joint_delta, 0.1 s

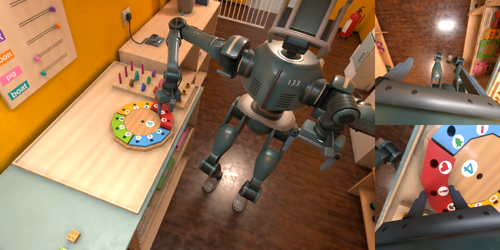R joints 89 102 -105 136 -108 77 -24, 276 -400 71, 9 -7 -99, 86 -50 12, 53. L joints 121 52 -90 116 -62 103 -113, 358 201 316, 0 0 -100, 0 -100 0, 110. Torso joints 368. Base. Camera 950 80 911, -59 -31 -75, -55 83 10

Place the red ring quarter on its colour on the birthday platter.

R492498492500488488505490 B500500500
